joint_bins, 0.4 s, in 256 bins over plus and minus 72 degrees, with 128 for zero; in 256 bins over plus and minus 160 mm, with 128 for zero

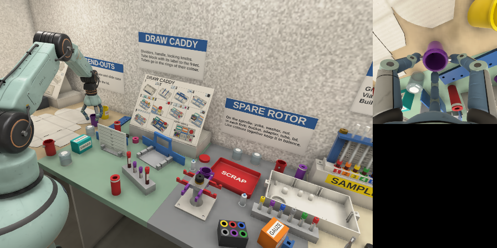R joints -29 50 74 -4 51 82, 532 302 912, 1 0 -100, 63 -77 1, 53, tips 0 -39 146, 33 23 146, -21 12 143. Torso joints 311. Base. Camera -224 -674 1474, 81 39 -44, 47 -88 8

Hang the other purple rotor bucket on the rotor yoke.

128 122 127 128 135 128 67 128 128 128 129 128 128 128 128 128 128 128 128 128
